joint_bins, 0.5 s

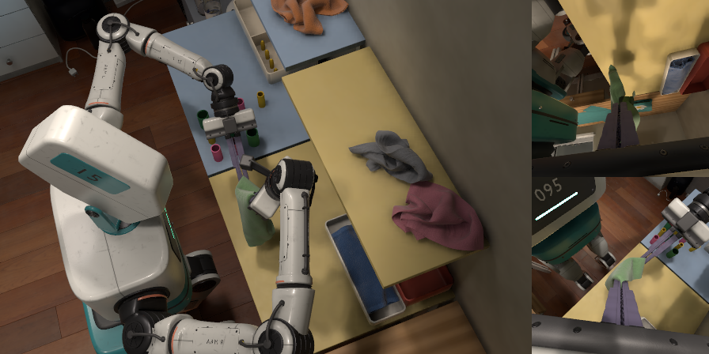R joints 120 31 -92 97 139 -86 -58, 352 -27 338, -25 37 -90, 80 59 2, 2. L joints 112 69 -112 122 -41 54 -61, 349 105 218, -9 -76 -64, 99 -12 0, 3. Torso joints 303. Base. Camera 267 -600 1515, 9 46 -88, 93 -35 -9

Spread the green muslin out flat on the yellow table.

140 143 111 163 119 166 185 0 171 135 121 138 105 160 173 9 127 128 128 128
